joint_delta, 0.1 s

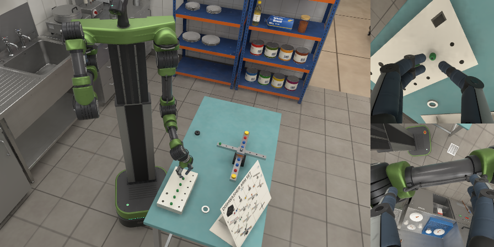R joints -4 81 128 -3 111 2, 253 -203 1658, 0 0 -100, 100 0 0, 126, tips 0 -75 146, 12 74 147, -12 74 147. L joints 3 -4 93 -33 -99 -75, 416 283 937, 3 -10 -99, -35 93 -10, 23, tips 0 20 145, 12 -20 147, -12 -19 146. Torso joints 844. Base. Camera 1565 55 2451, -72 14 -68, 16 99 3

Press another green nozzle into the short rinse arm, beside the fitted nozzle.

L499503455500539527501t500501499i500500500m500499500 B500500500
